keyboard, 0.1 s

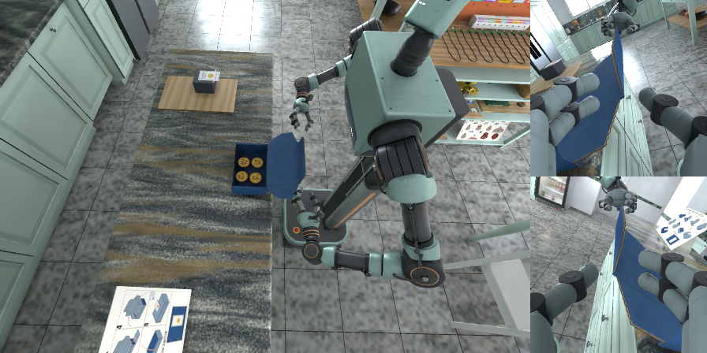R 199 870 701, -7 9 -99, -90 -44 2, 36, tips 0 -27 145, 12 26 146, -12 26 146. L 190 870 365, -2 9 100, 90 44 -2, 35, tips 0 27 146, 12 -25 146, -12 -25 147. Base. Camera 1910, 3 89 45, 100 -3 0

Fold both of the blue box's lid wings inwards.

R> a3 f3 w9 i1 e1 j4 L> a3 f3 s9 k1 q1 j4
